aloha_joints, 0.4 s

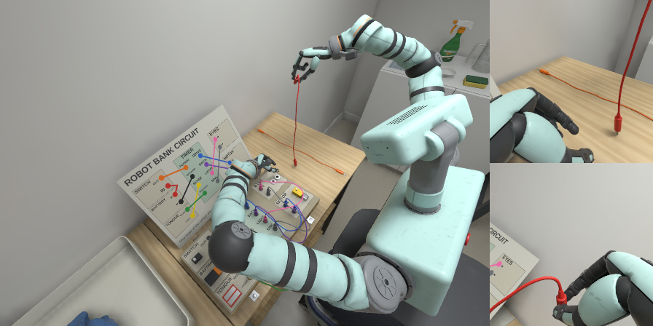R joints 137 82 -73 102 119 -68 68, 561 -130 1189, 23 45 -87, 90 24 36, 1, tips 13 30 104, 13 50 106, 5 37 55. L joints 134 64 -120 104 -12 31 160, 527 25 914, -49 -55 -68, -80 59 9, 12, tips 13 -22 104, 13 -56 105, 5 -37 62. Torso joints 103. Base. Camera 221 446 1568, 48 -43 -77, -74 -67 -9
[2.345, 1.116, -2.086, 1.818, -0.202, 0.549, 2.789, 0.15, 0.013, -0.022, 0.104, 0.013, -0.056, 0.105, 0.005, -0.037, 0.062, 2.392, 1.440, -1.268, 1.782, 2.082, -1.189, 1.191, 0.01, 0.013, 0.030, 0.104, 0.013, 0.050, 0.106, 0.005, 0.037, 0.055, 0.103, 0.000, 0.000, 0.000]

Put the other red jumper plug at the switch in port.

[2.203, 0.976, -1.958, 1.717, -0.157, 0.570, 2.697, 0.14, 0.013, -0.022, 0.104, 0.013, -0.056, 0.105, 0.006, -0.037, 0.062, 2.393, 1.440, -1.267, 1.780, 2.084, -1.191, 1.190, 0.00, 0.013, 0.035, 0.103, 0.014, 0.044, 0.104, 0.005, 0.037, 0.055, 0.103, 0.000, 0.000, 0.000]
